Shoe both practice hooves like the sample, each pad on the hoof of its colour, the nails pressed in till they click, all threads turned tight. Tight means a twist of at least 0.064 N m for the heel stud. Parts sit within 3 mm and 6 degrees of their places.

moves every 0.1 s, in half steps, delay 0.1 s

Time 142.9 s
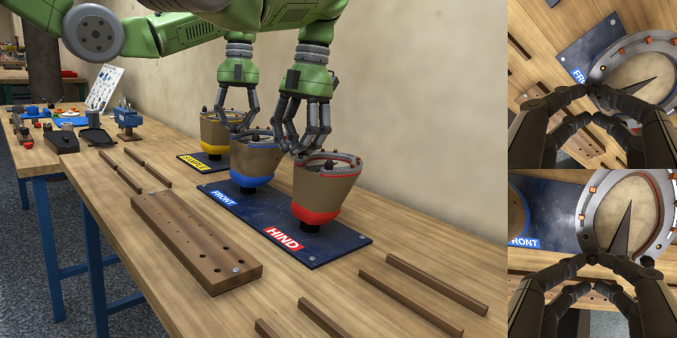C519 R522542410492599492572500431010t519487647i518513647m482509646r482491645e480479353 L492543450500599488600501506013t519514646i518485646m482492645r482508645e428498418

R496504499500514500500 L507496500500428500500t500505500i500496500m500492501r500508501
R494502501500540500500 L511496505500402500500t500503500m500491501r500509501e492502497
R492502504500570500500e502512497 L512496508500390500500t500502500m500493501r500508501e495504497
R492502509500594500500 L511498509502386501500m500495501r500505501
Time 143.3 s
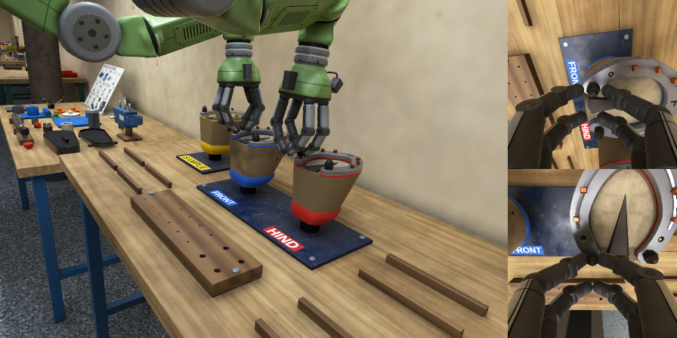C519 R521542410491599494551500414009t518488647i518513647m482508645r482492645e480481353 L494543451507599491576501565020t519518646i518482647m482484646r482516646e426498418

R495502511500606500500t500503499i500496499m500500501r500500501 L509498511502386501500
R497502512500612500500t500502499i500497499m500501501r500499501 L504500512500384500500
R499502512502614501500 L503496514501384498500
R502502511502614501500m500502500r500498500 L498498513500386500500
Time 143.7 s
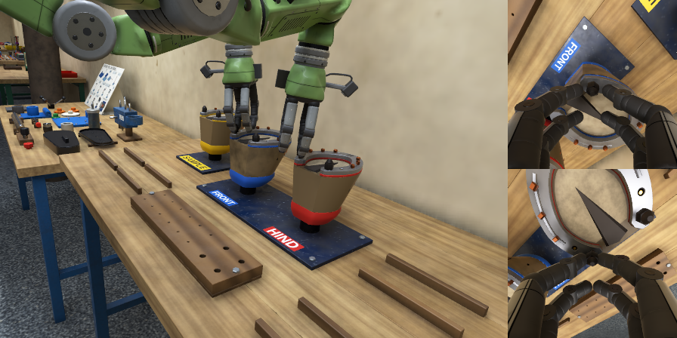C519 R521543414490599503475500403010t518487647i518513647m482508646r482492646e480486351 L496543455511599499502501600021t519518646i518481647m482481646r482519646e424497416

R505502511500612500500t500502499i500498499 L496498514500386500500
R509502508499612502500m500501500 L492500512502386501500
R512500508500612500500t500505498i500494498m500497499r500503499 L489498509502386501500
R512500503500612500500t500509497i500489496m500491497r500509497 L487500508500386500500
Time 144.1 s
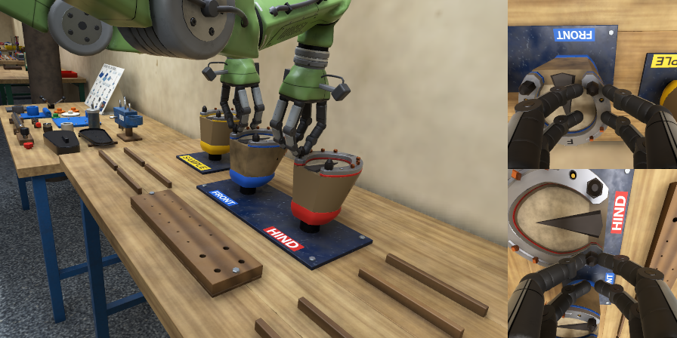C519 R523543416495599510412500452010t518487647i518513646m482509645r482490645e479492350 L495543458507599508427500569021t519518646i518481647m482481646r482519646e424494415

R512500501500612500500t500512495i500484493m500486494r500514494e497512498 L484498506500384500500e506490502
R514500497502612501500 L483498503500384500500
R513500494502612501500t501509496i500488495m500493497r500507497 L483498501502386501500
R513500492500612500500t501507497i500491497m500496498r500504498 L483498496502384501500
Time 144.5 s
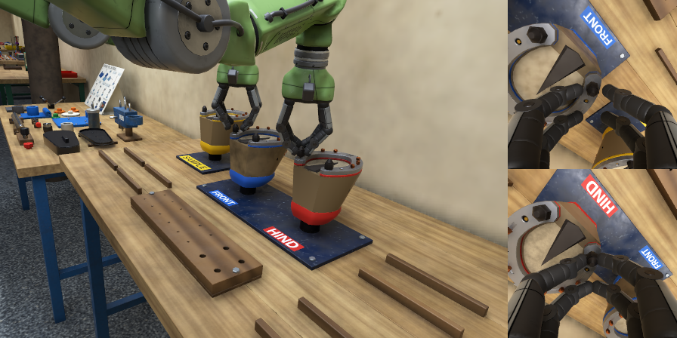C519 R526543417503599511405500530008t518488646i518512646m482506644r482494644e478495349 L491543459499599511400499492021t519518646i518481647m482481646r482519646e425491415

R511500491500612500500t501506498i500493498m500498499r500502499 L484498492500384500500
R509500487500612500500t500505498i500494498m500499499r500501499 L485498490500384500500
R506500484500612500500t500504499r500501500 L487500487500384500500
R503500485500612500500i500494498m500499500r500501500 L488500485500386500500
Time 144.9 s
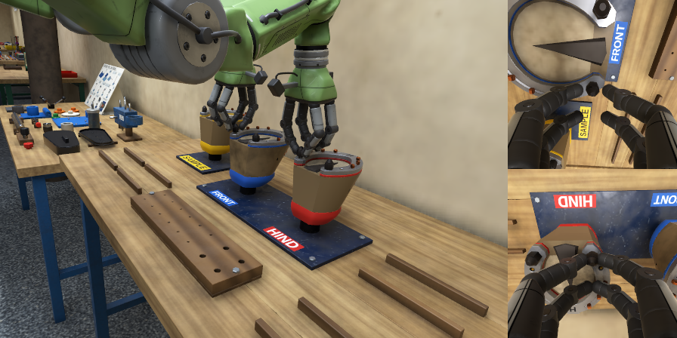C519 R529543414510599505457500590009t518488646i518513646m482507644r482493644e478497350 L488543457490599506440499420021t519518646i518481647m482481646r482519646e427485416

R501500484500612500500 L492500483500386500500e506478506
R497500483500612500500m500499500 L495498482502384501500e507480507
R494500484500610500500t500503499i499495499m500501500r500499500 L499498483502384501500
R493500486500610500500i499496499 L503500485500384500500
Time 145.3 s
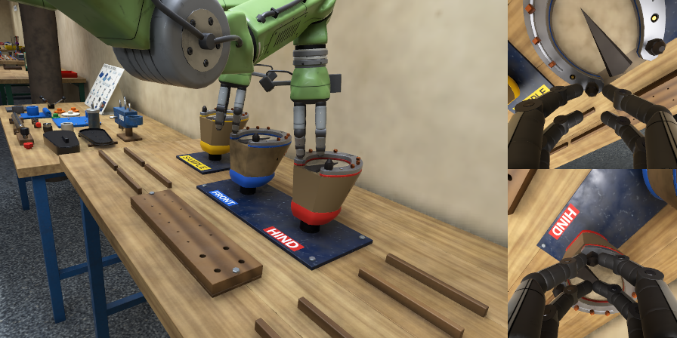C519 R529543411510599496536500593010t518488647i518513647m482507645r482493645e478498352 L488543453488599498519500402021t519518646i518481647m482481646r482519646e427480417

R490500486500612500500t500502499i499497499m500502500r500498500 L503502488500410500500
R488498489500612500500i499497499m500502501r500498501 L500500493500454500500
R489500491500586500500t500502499i499497499
R494500494500544500500t500504499i499494498m500498500r500502500
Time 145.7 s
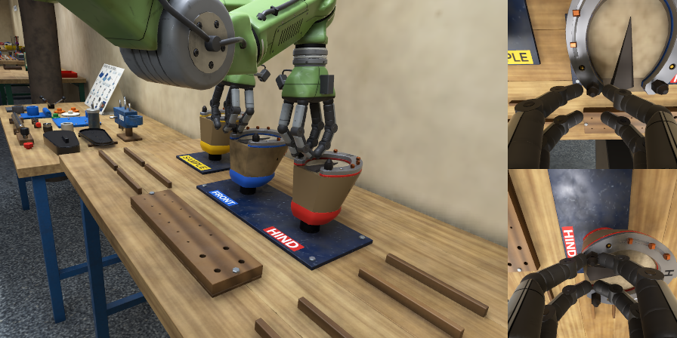C519 R527543409505599490590500544010t518487647i518514647m482509646r482490646e479499354 L488543452490599493557500418021t519518646i518481647m482481646r482519646e427477417

Rt500505498i499492497m500496498r500504498
Ri499492497
Rt500503498i499494498m500499499r500501499
R498498499t500502499i500497499 L499500497t500496500i500505500m500504500r500496500
R498498499498500499500t500500501i500500501m500501500r500499500 L499500497501498498500
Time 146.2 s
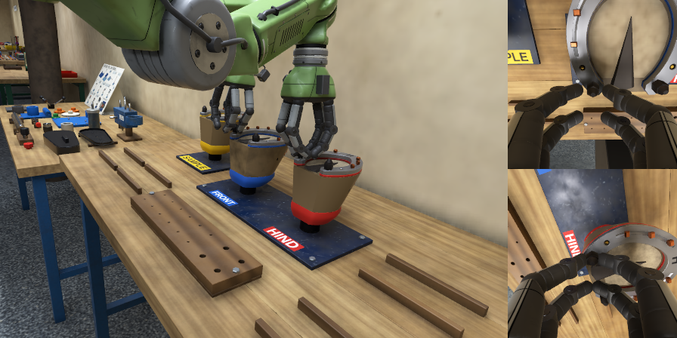C519 R527543408504599490592500539010t518488646i518513646m482507645r482493645e480499354 L488543452490599493557500418021t519518646i518481647m482481646r482519646e427477417

Rt500499500i500501500 L499500497i500505500r500496500
R498496499t500498500i500502500m500502501r500498501 Lt500496500i500504500m500504500r500496500
R501496498500484500500t500498500i500502500m500503501r500497501 Lt500497499i500505498m500504498r500495498
R504496501500458500500t500497500i500503500m500504501r500496501 Lt500490496i500517492m500516493r500484493
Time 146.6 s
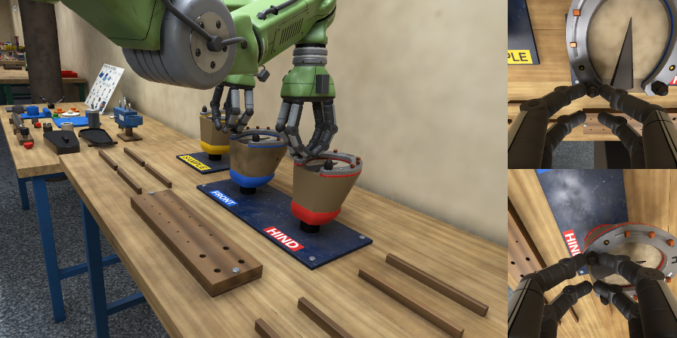C519 R527543409505599489592500540013t518486647i518515647m482508645r482491645e480498354 L488543452491599493558500418011t519513646i518486647m482486646r482514646e427478417

R507496504500428500500t500495500i500504500m500508501r500492501 L498500499502514501500t500481490i500530483m500528485r500472485
R507496507499402502500t500496500m500508501r500492501 L496498502503542499500t500476486i500536477m500531480r500469480
R508496510499388502500 L496498507501572498500i500535478m500526483r500474483
R507498512500384500500 L495498511500596500500t500476487i500536478m500527483r500473483
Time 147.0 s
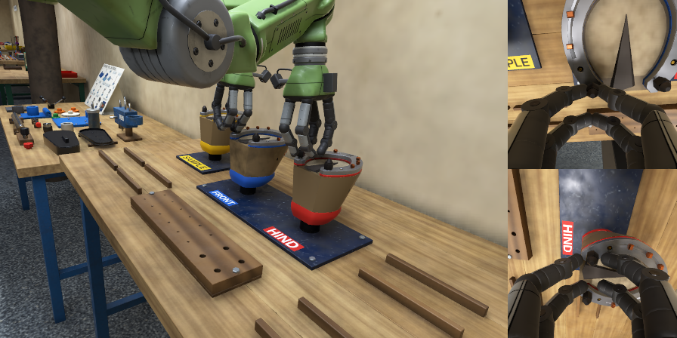C519 R528542410509599493555501583022t518481647i518519647m482516646r482484646e479498353 L488544453490599496540500408007t519511645i518488645m482495642r482505642e427479417

R503498514502384501500m500502500e497494491 L498496513500610500500e503530499
R498498513502384501500r500499500e497490491 L503498514502614501500
R497498512500384500500 L506498513502616501500
R493500510500384500500 L508498510500616500500
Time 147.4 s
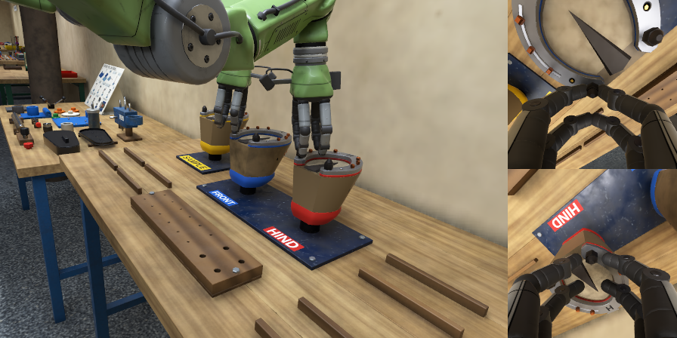C519 R529542414511599502474500596022t518481647i518519647m482518646r482482646e478496351 L488544456489599505463501407007t519511645i518489645m482495642r482505642e426485416

R491500511500384500500 L511498509500614500500
R487500508500384500500 L513498506500616500500
R486498507502384501500 L513498502500616500500i500534479m500526484r500474484
R483498503502384501500 L514498500500614500500
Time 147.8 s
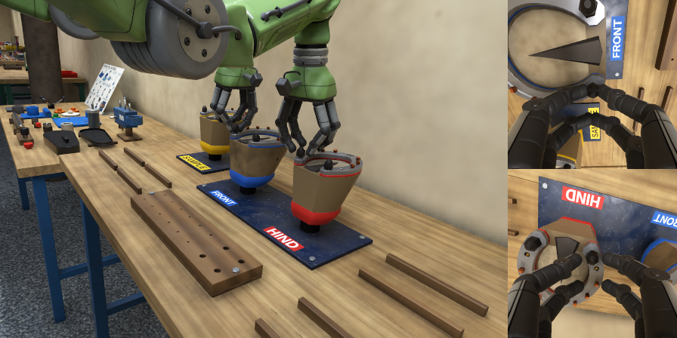C519 R527542416505599509410501544022t518481647i518519647m482519646r482481646e478495350 L490544459496599511406500465007t519511645i518489646m482495642r482505642e425490415

R484498499500384500500 L515498496500614500500t500477488m500525485r500475485
R484498494500384500500 L514498493500616500500
R486498493500384500500 L514498490502616501500t500478488i500533480m500524485r500476485
R485498490500382500500 L511498488502616501500t500478489i500532482m500523486r500477486e499520502
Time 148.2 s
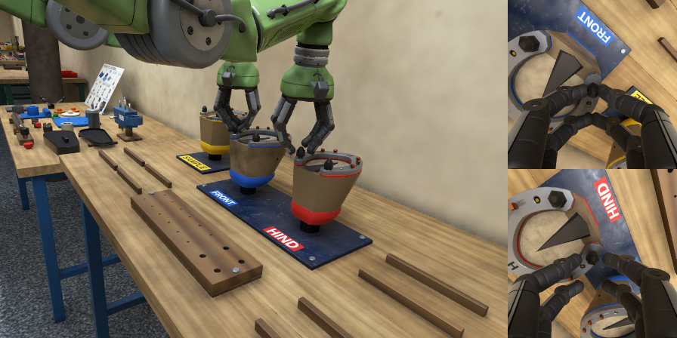C519 R524542417496599510407500462022t518481647i518519647m482519646r482481646e479491350 L494544458505599510411500546007t519512645i518489646m482495643r482505643e424494415

R487498487500382500500e507468507 L508498484500616500500t500479489i500531482e501522506
R488498485500384500500 L506498484500616500500m500522487r500478487e504516508
R491498484500384500500 L502498482500616500500i500530483
R495500482500384500500 L499498483500614500500
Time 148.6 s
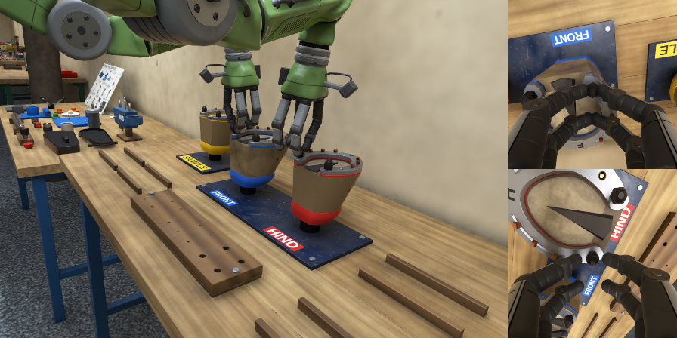C519 R521542414490599503467500406022t518481647i518519647m482519646r482481646e480485351 L496544456511599503476500597007t519512645i518489646m482495643r482505643e424497415

R499498483500382500500 L497498483502614501500t499480490i500529484m500521488r500479488
R502498482499382502500 L494498484502616501500
R506500484499384502500 L491498484500616500500i500528484m500520488r500480488
R509502487500384500500 L487498487500614500500
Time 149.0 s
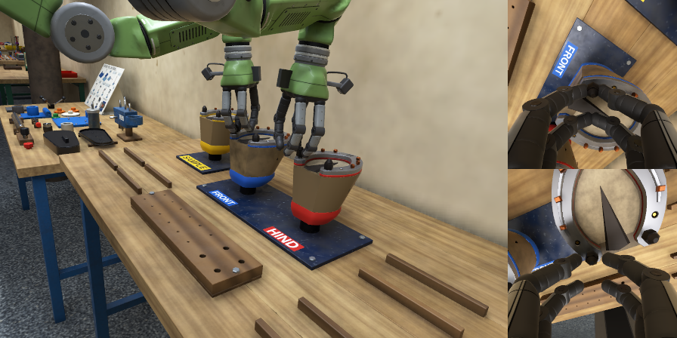C519 R521542410490599494549499413022t518481647i518519647m482519646r482481646e480479353 L495544452510599494556499583007t518512645i518489646m482495643r482505643e425498417

R507502490502408501500 L485498490502614501500
R502500494500454500500 L484498492502616501500
R499498497500488500500 L487498494500590500500
L493498496500546500500
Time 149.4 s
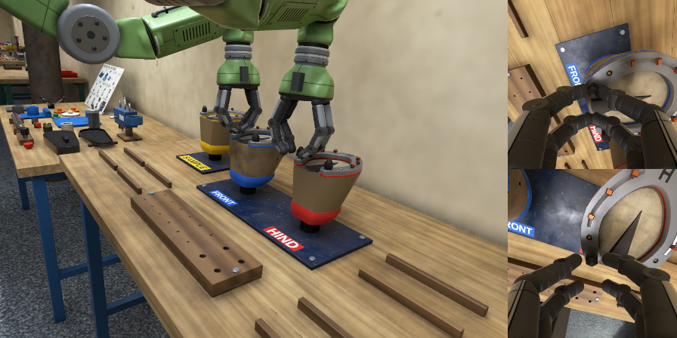C519 R523542409494599490586500449022t518481647i518519647m482519646r482481646e480477353 L492544450502599489599500516007t518512645i518489646m482495643r482505643e427498418

hold
hold
R498502496t500503500i500497500m500498500r500502500 L499498497500500500500t500486493i500521490m500515492r500485492
Rt500506500i500494500m500495500r500505500 L499498497499502502500t500495498i500508497m500505498r500495498
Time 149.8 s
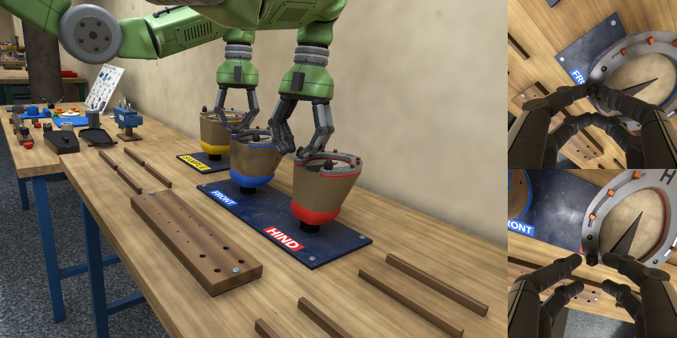C519 R523542409494599490586500449022t518481647i518519647m482519646r482481646e480477353 L492544450501599489600500504007t518512645i518489646m482495643r482505643e427498418

R498502496 Lt500501500i500499500m500499500r500501500
Rt500504500i500495500m500495500r500505500 L499496497500496500500t500501500i500499500m500499500r500501500
Rt500504499i500494498m500495499r500505499 L503496499500472500500t500502500i500499500m500499500r500501500
R498498496501506498500t500513494i500481491m500483492r500517492 L507494500500444500500t500502500i500499500m500498500r500502500
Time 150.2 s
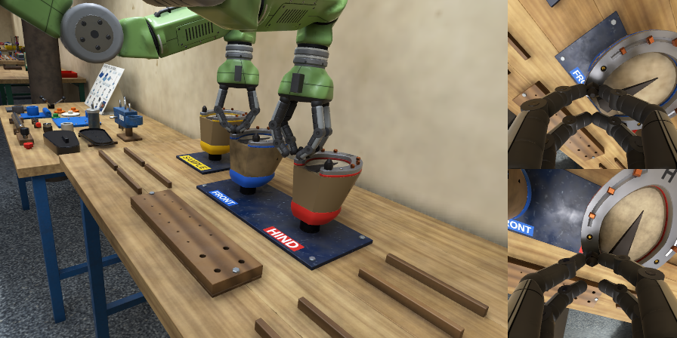C519 R523543409494599490586500449012t518486647i518514647m482513646r482487646e480478353 L492544450500599489600500507012t518514646i518486647m482493643r482507644e427498418

R496498499501528498500t500521489i500471484m500473485r500527485 L509494501500416500500t500503500i500498500m500497500r500503500
R493498503500556500500t500519490i500474486m500479488r500521488 L511496505500396500500t500502500i500498499
R491498506500586500500t500517492i500477488m500485492r500515492 L511498509500388500500e492502494
R491498511502606501500i500478489m500486493r500514493e502518497 L508498510501386498500t500501500i500497499m500495501r500506501e492502494
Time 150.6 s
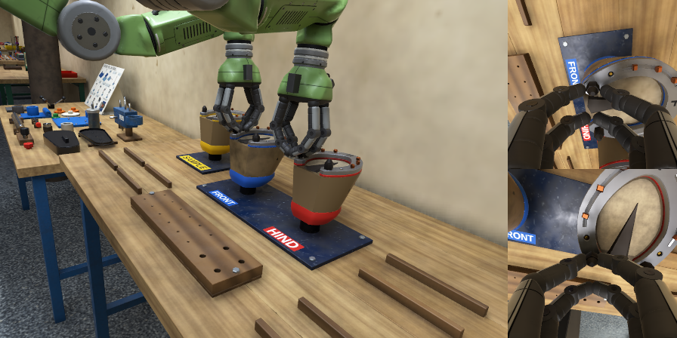C519 R522543409492599492568500427007t518488646i518512646m482505643r482495643e480480353 L495543451507599491576501565016t518516646i518484646m482490643r482510644e426497417

R494498513503614499500t501516493i500478490 L505498511502386501500t500502500i500498500m500493502r500507502e493498493
R497498512500616500500t501515493i500479490m500487494r500513494e501512496 L504496512502386501500t500502501i500498501m500493503r500507503e496496495
R499498512500616500500 L501498513500386500500m500495502r500505502
R503498514500614500500t500514494i500481491m500489495r500511495 L498498513501386498500
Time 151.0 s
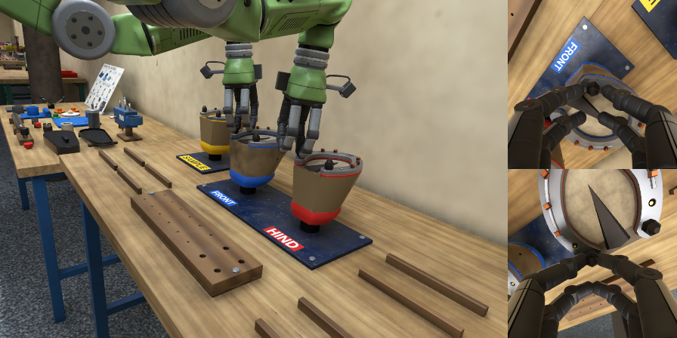C519 R521543413489599501493500400008t519488646i518511646m482505643r482495643e480484351 L496543454511599500503500600021t518518646i518482646m482483646r482517646e424496416

R507498512500614500500t500513494i500482492m500490495r500510495 L494500513500386500500
R509498508500616500500t500512495i500484493m500491496r500509496 L491498511500388500500m500499500
R510498507500616500500i500485494m500492497r500508497 L487498508500388500500
R512498503500616500500t500511495i500486494m500493497r500507497 L486498507500386500500
